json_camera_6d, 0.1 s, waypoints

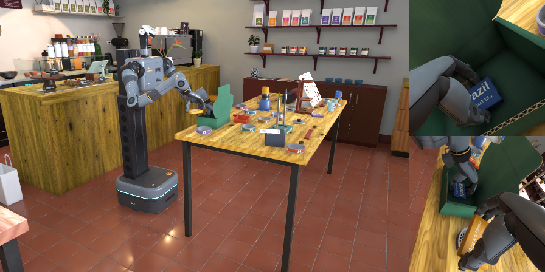R -67 -172 1968, -1 95 31, 84 -17 51, 80, tips 16 -4 124, 28 92 125, 6 93 125, -17 93 121. L 67 -104 2179, 1 95 32, -89 -14 44, 51, tips 17 -13 124, 27 -80 125, 6 -80 124, -16 -80 121. Base. Camera 615, 0 -95 -32
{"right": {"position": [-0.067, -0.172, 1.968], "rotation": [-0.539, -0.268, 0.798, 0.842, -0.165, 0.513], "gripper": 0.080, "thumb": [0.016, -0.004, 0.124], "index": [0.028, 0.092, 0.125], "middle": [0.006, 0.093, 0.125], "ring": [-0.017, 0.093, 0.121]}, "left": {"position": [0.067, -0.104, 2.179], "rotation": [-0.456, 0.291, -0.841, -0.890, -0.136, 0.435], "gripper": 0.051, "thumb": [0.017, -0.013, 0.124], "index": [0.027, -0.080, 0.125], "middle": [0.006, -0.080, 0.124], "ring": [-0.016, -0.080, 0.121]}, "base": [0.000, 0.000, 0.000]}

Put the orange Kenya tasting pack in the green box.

{"right": {"position": [-0.067, -0.172, 1.967], "rotation": [-0.527, -0.273, 0.805, 0.850, -0.161, 0.502], "gripper": 0.065, "thumb": [0.017, 0.007, 0.126], "index": [0.030, 0.085, 0.125], "middle": [0.006, 0.089, 0.125], "ring": [-0.018, 0.091, 0.121]}, "left": {"position": [0.066, -0.105, 2.179], "rotation": [-0.455, 0.291, -0.841, -0.890, -0.136, 0.435], "gripper": 0.057, "thumb": [0.017, -0.009, 0.124], "index": [0.027, -0.083, 0.125], "middle": [0.006, -0.082, 0.124], "ring": [-0.016, -0.084, 0.121]}, "base": [0.000, 0.000, 0.001]}
